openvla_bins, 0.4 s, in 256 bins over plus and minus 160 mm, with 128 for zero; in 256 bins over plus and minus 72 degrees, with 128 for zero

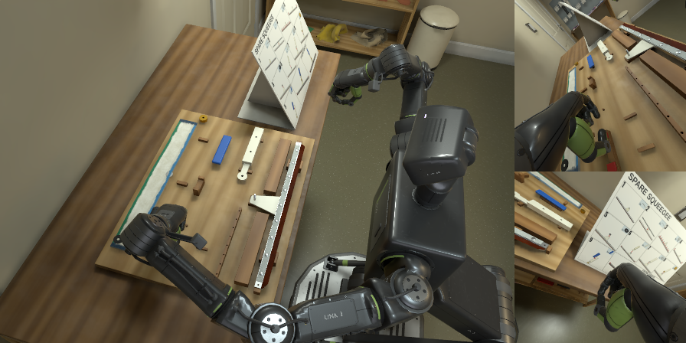R 258 -207 1248, -4 62 79, -89 -38 26, 0, tips 16 40 106, 19 51 107, 7 44 68, -10 41 61, -22 41 55. L -190 158 980, -4 61 79, -17 78 -60, 12, tips 17 -28 106, 18 -66 108, 6 -44 74, -10 -41 66, -21 -39 59. Base. Camera 945, 4 -61 -79

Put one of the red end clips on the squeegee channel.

128 128 128 128 128 128 0 128 128 128 128 128 128 128 128 128 128 128 128 128 128 128 115 142 137 128 133 134 31 128 128 128 128 128 128 128 128 128 128 128 128 128 128 128 128 128 128
